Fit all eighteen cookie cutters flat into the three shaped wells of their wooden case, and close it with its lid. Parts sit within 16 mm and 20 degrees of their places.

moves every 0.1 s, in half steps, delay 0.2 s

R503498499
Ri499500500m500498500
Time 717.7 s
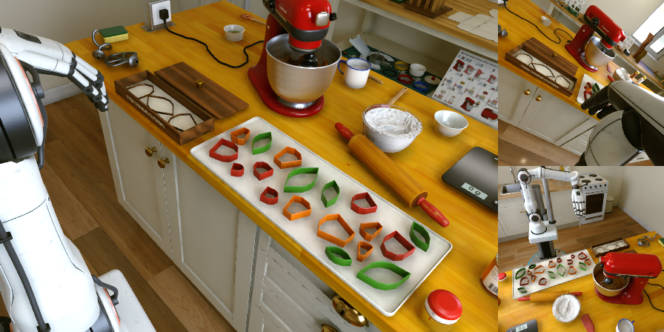C541 R407623432499600501581500559136t521485675i530648677m506649678r482650673l460647646e444549325

Ri497500500m500473498r500485502l500497502
R501500498i494500500m501437479r501441491l502469509
Ri493500499m502425446r502418458l509424494
Rm503449441r503434425l510416453
Rm502481460r502473443l505453435
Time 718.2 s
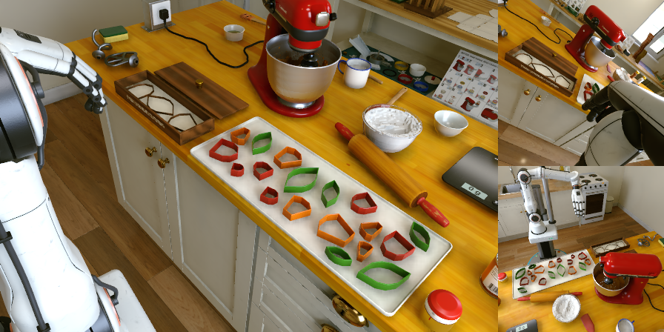C541 R407623432499600500581500559124t521485675i526649677m506613672r482622673l461636651e444549325

Rm501496486r501495474l502490452
Rm500499491r501500496l500501485
Rr501500497l501500497
Rr500500497l500500497 B501504500
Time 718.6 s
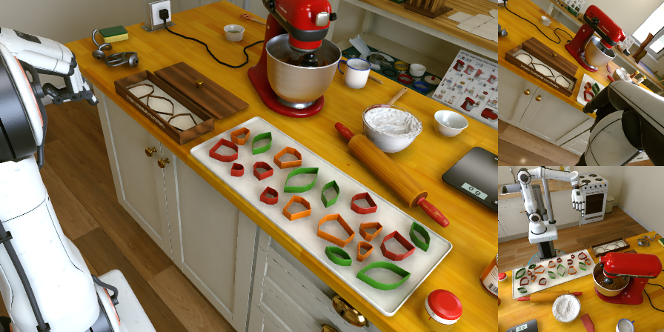C541 R407623431499600500581500559097t521484675i522643678m509562612r485557601l469555591e444549325

Rr500500497l501500497 B502513500
Rr500500497l500500498 B503526499
Rr500500497 B505538499
B507548499
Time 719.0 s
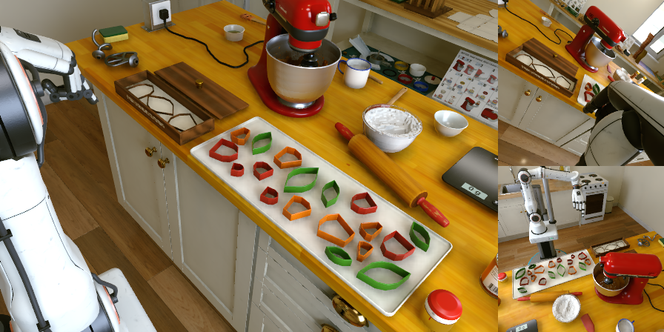C541 R406623433499600501581500559097t521484675i522643678m509562606r486556597l470555586e443549327

B508555499
Rr500501499 B509560499
B509561499
B508560498
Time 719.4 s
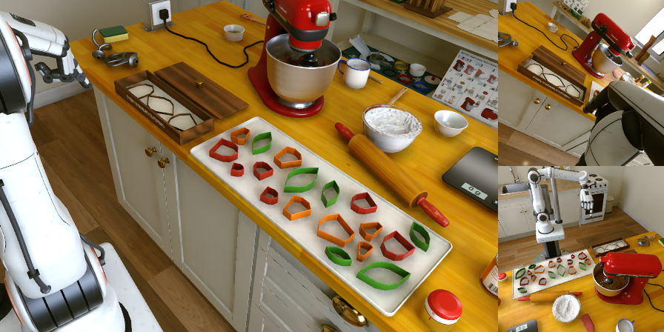C541 R397623451499600501581500559097t521484675i522643678m509562606r486556594l470555585e433549345

B507556498
B507548499
B506538500
B504527500
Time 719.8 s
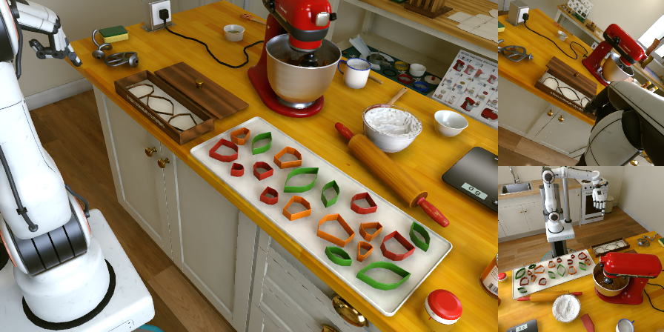C541 R385623475500600500581500559097t521484675i522643678m509562606r486557594l470555585e421549368

B502515499
hold
hold
hold
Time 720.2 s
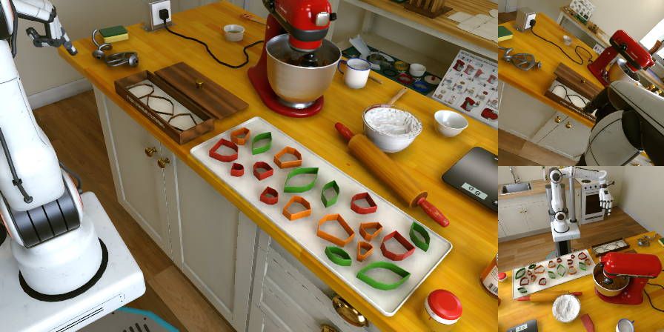C541 R379623487500600500581500559097t521484675i522643678m509562606r486557594l470555585e415549379

hold
hold
hold
hold
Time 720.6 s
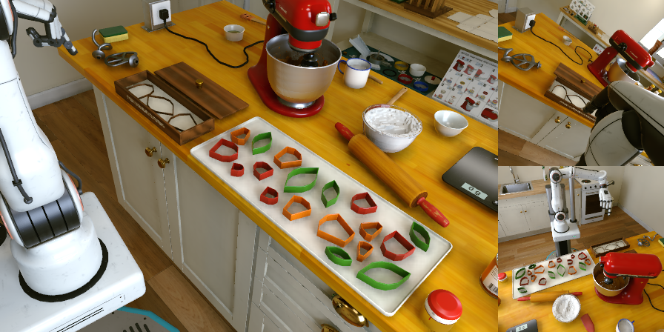C541 R380623486499600500581500558097t521484675i522643678m509562606r486557594l470555585e415549379

R507500498t500505501i500496500
R516504498500498500500t500511501i500491500
R538510498500496500500t500514501i500492499
R561514498500494500500t500513500i500494498
R586518495500492500500t500512500i500493499
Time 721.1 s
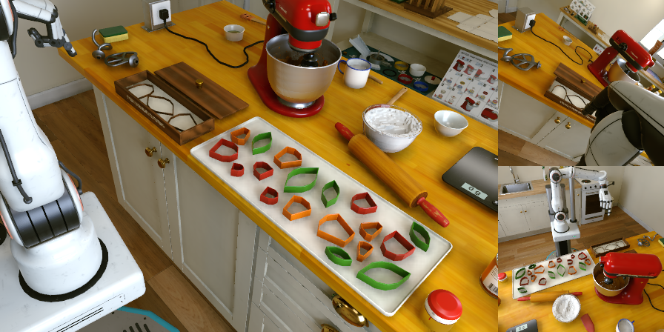C541 R381624486500600500581500559087t522491676i522636680m509562606r486557594l470555585e416549379

R604518492500490500500t500512500i500488500
R617518488502490501500t500512500i500487500
R618518485503490499500t500511500i500487500
R620520481503488499500t500510500i500487500
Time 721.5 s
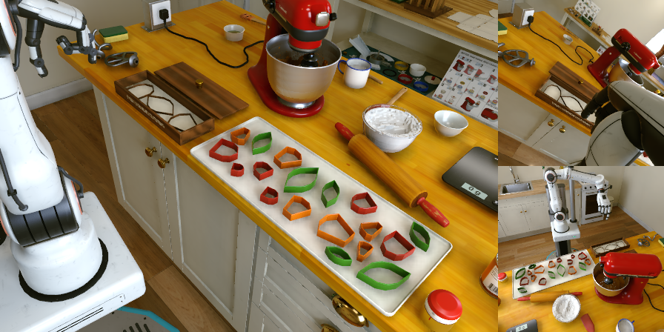C541 R398628486499600499577501564064t522508677i522625678m509562606r486557594l470555585e420550370

R620520479501488498500t500510500i500488500
R622518473501490496500t500509500i500489500
R620518470503490497500t500509500i500496500
R617518467503490497500t500503500i499500500
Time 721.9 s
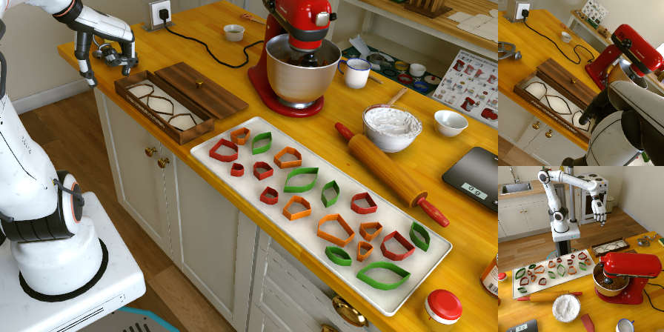C541 R424633483498600499570502571041t522522677i522607678m509562606r486557594l470555585e418552356

R615518464501492496500t500508499i500490499m500500498r500500499l501500498
R614518461501492496500t500502500i500497500m500501500r499500500l501500500
R613518459501490496500t500508499i500493499m500501500r500500499l500500499
R613518454501490496500t501521495i502481495m500500497r500501496l500501497
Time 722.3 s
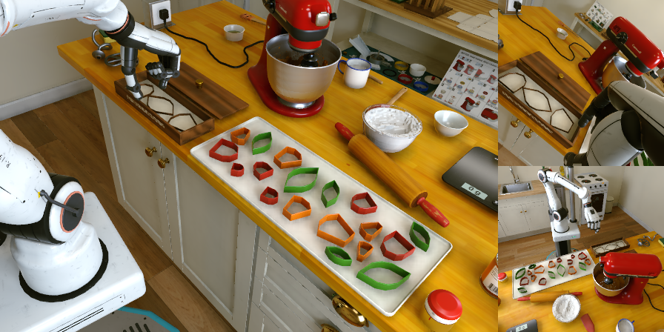C541 R449637477498600500564502577030t522530676i522601678m509561605r486557593l470555585e409554351

R612520450501492498500t500499500i500502500m500500501r500500501l500500501
R611520447501492498500i499509502l500500502
R610520445501492496500
R612520441500490496500
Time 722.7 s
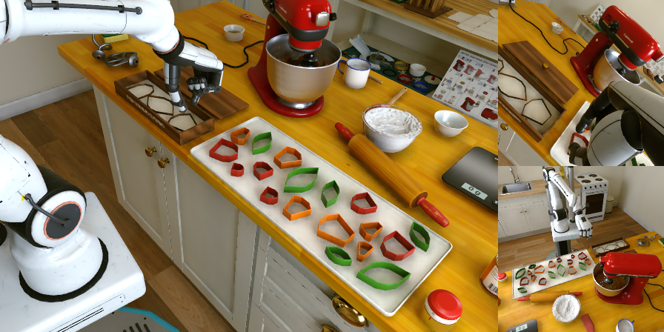C541 R473641469498600500558501582009t522544674i523588675m509562603r486557591l470556583e400553358

R614520435499490497500l501500500
R616522430499490497500
R614522425501490498500
R611522421501490498500
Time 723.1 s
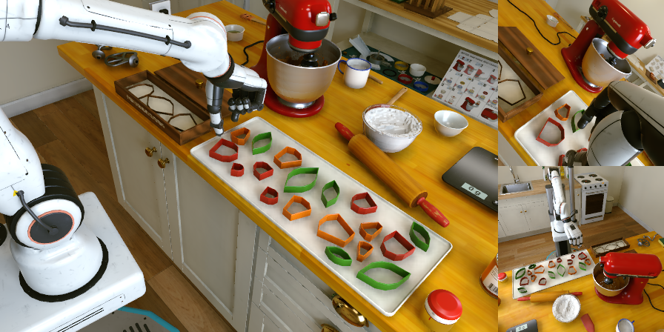C541 R497646457499600500551501586027t521532676i522600678m509562606r486557594l469556585e405550372

R608522418499490497500
R605522415499488497500
R601522413499488497500
R598524410498490499500
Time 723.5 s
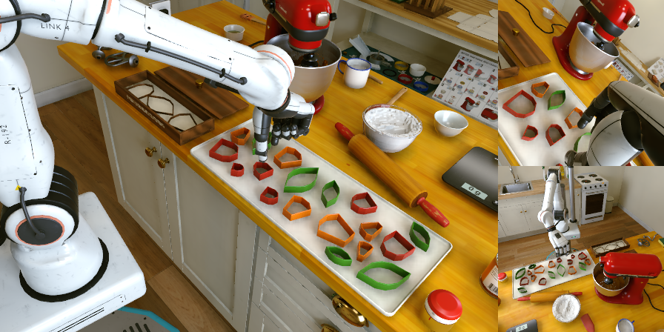C541 R522650440499600501544500590027t521532676i522600678m509562606r486557594l470556585e422550381

R593522406498490499500
R590522402499490497500
R587524401499490497500
R580530401498490499500
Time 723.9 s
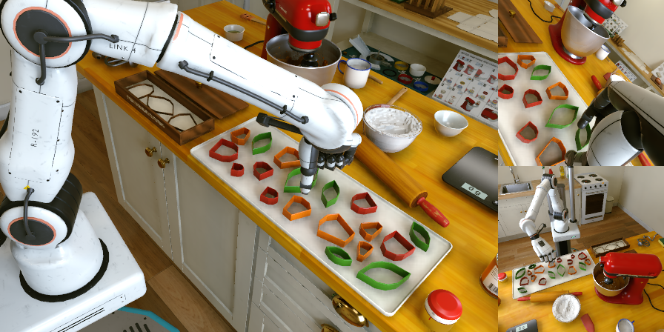C541 R545655421499600501535500594027t521532676i522600678m509562606r486557594l470556585e444554381

R572532406498490499500
R558530418499492497500
R539526440499494497500
R524520462
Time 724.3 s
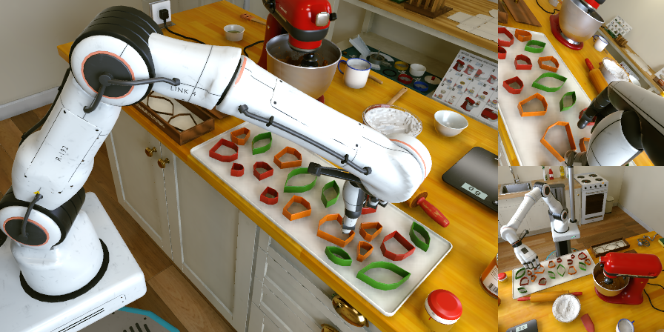C541 R563661400499600501527500596027t521532676i522600678m509562606r486557594l470556585e464564374

R510510485
R501502496498500499500
hold
hold
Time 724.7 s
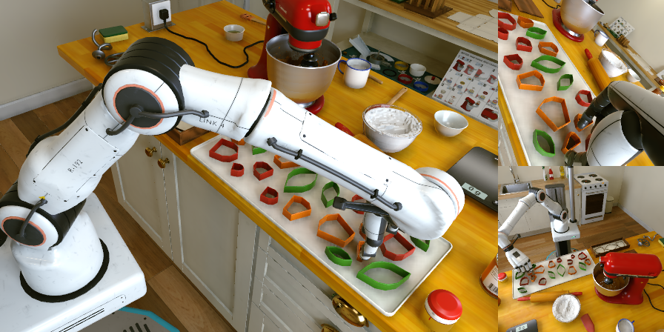C541 R571666391499600501525499597027t521532676i522600678m509562606r486557594l470556585e472570370

hold
hold
hold
R496496500
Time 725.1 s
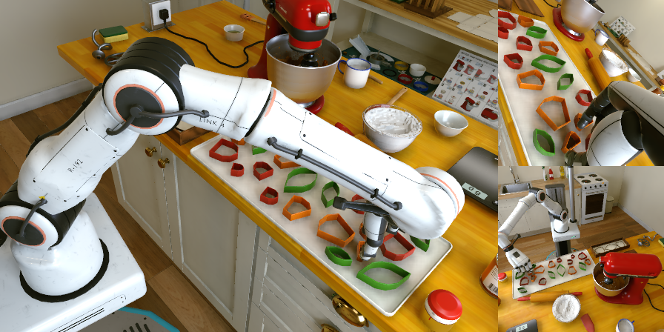C541 R570666391500600500524500597027t521532676i522600678m509562606r486557594l470556585e472570370

hold
R496496500
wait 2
R496498505499500497500
R493498508498500495500
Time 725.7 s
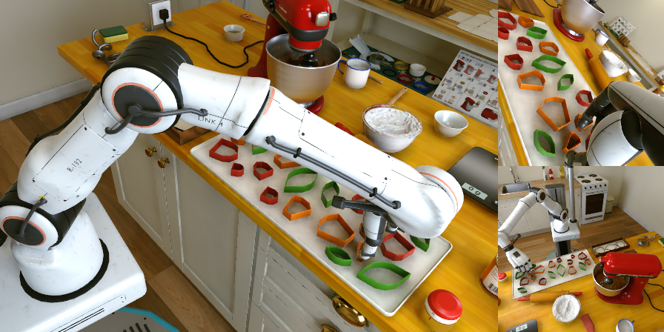C541 R570666391500600500524500597027t521532676i522600678m509562606r486557594l470556585e471569370

R493500508
R497504503
R498514499
R498522499
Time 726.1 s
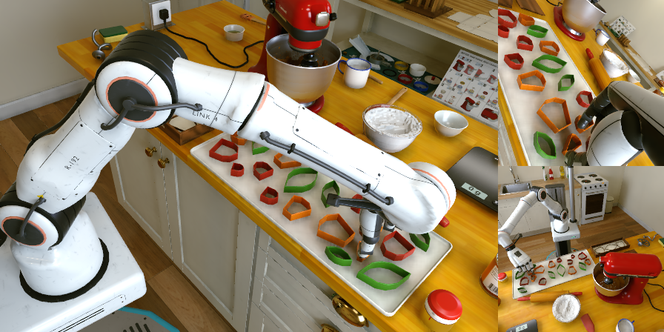C541 R569666392502600499525500597027t521532676i522600678m509562606r486557594l470556585e469568371

R496524500
R497522501
R497516501
R497508501
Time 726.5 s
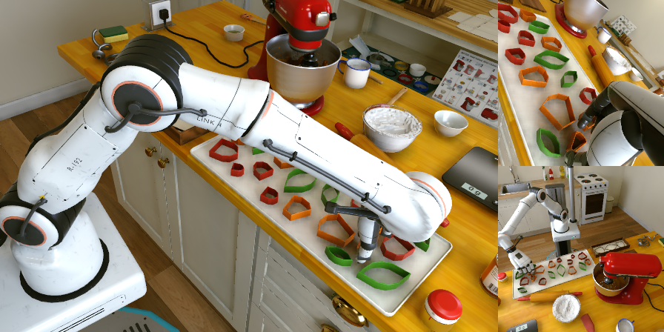C541 R569671392502600499524500597027t521532676i522600678m509562606r486557594l470556585e471569371

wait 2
Rt500502500i500497500
Rt500504500i500495500
hold
Rt499503501i499495500
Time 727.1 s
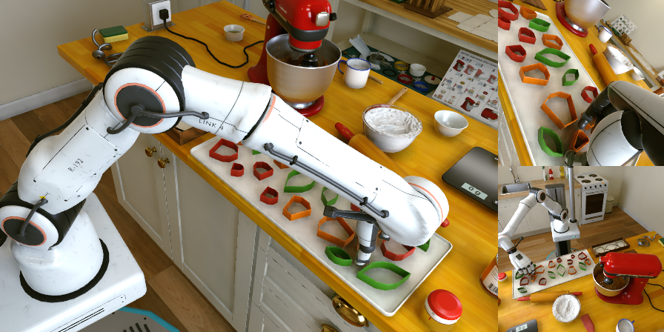C541 R569673392502600499524500597027t522532676i522599678m509562606r486557594l470556585e472570371

Rt499503501i499495500
Rt500499500i500499500
R498500499t501503499i501496499m500500498r500500498l500500498
Rt501505498i501495498m500499495r500500496l501500496
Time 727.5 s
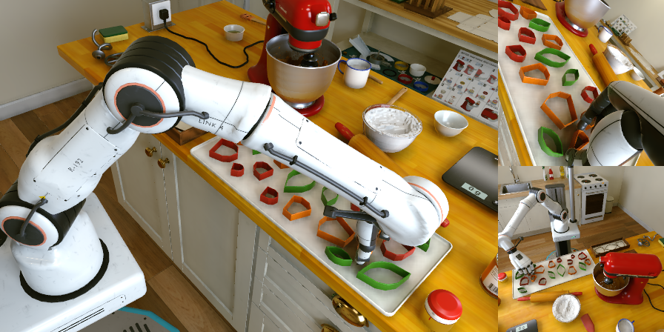C541 R569673392502600499524500597021t521536677i521594679m509562606r486557594l470556585e472570371

Rt501507499i500494499r500500496
R496494500m500500495r500500496l501501496
R496486500i500494499m500500495r500500496l501501496
R497470501m500500496r500501496
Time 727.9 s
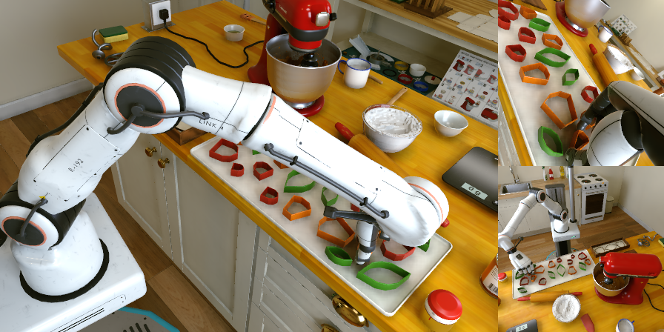C541 R570673392502600499524500597019t521536676i522593678m509561601r486557590l470556582e472570371

R497454503t500506499m500500496r500501496l500501497
R484448513500496500500t500507499m500501496r500501497l500501497
R469448529500490500500r500501497
R450460551500482500500m500501497r499502498l500501498
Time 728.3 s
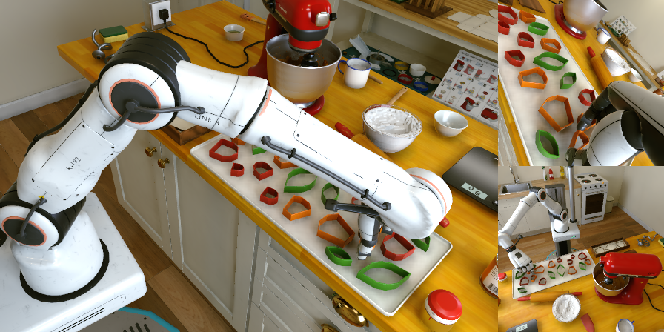C541 R569668392502600499525500597019t521536677i521593678m509561596r486558585l470557577e470568371

R432474568499476502500
R421486580501474503500
R414492586501472503500
R411498587501470503500
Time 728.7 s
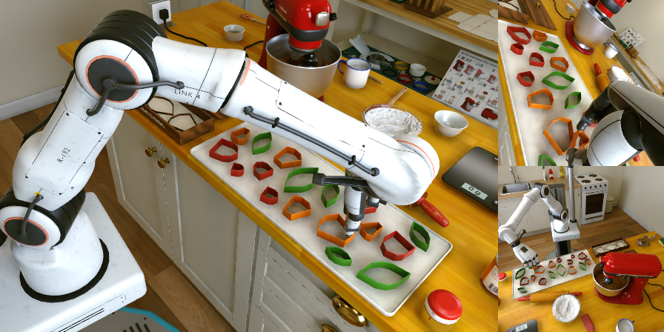C541 R559659402503600499512500599020t521537677i521593678m509563592r486559582l469558574e462562375

R411498587501470503500
R412498586501470503500r500501499
R411498587501470503500
R413498588501470503500
